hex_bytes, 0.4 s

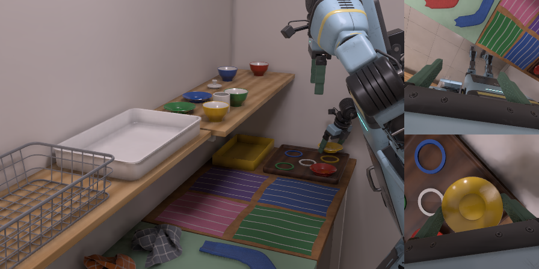R 557 773 2061, -22 93 30, 82 1 58, 106. L 292 300 1260, 0 100 0, 12 0 99, 110. Base. Camera 842, 0 33 94, 100 0 0

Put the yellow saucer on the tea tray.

7E280A837800800800131800800800800800800000800800800
